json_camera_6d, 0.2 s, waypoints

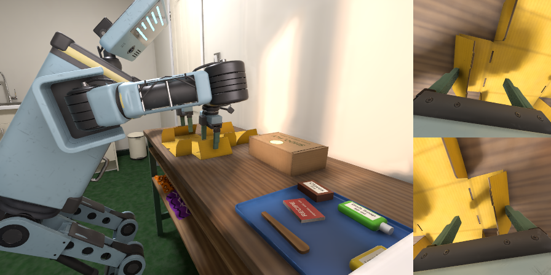R 12 16 872, -3 93 36, 44 34 -83, 100. L -105 -45 1102, 9 98 16, 42 11 -90, 100. Base. Camera 297, -3 -96 -26
{"right": {"position": [0.012, 0.016, 0.872], "rotation": [0.896, -0.134, 0.424, 0.443, 0.337, -0.830], "gripper": 0.100}, "left": {"position": [-0.105, -0.045, 1.102], "rotation": [0.901, -0.147, 0.408, 0.424, 0.107, -0.899], "gripper": 0.100}, "base": [0.000, 0.000, 0.000]}

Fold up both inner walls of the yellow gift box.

{"right": {"position": [0.030, 0.042, 0.845], "rotation": [0.896, -0.137, 0.422, 0.444, 0.297, -0.846], "gripper": 0.100}, "left": {"position": [-0.120, -0.036, 1.140], "rotation": [0.901, -0.141, 0.409, 0.428, 0.148, -0.892], "gripper": 0.100}, "base": [0.000, 0.000, 0.000]}
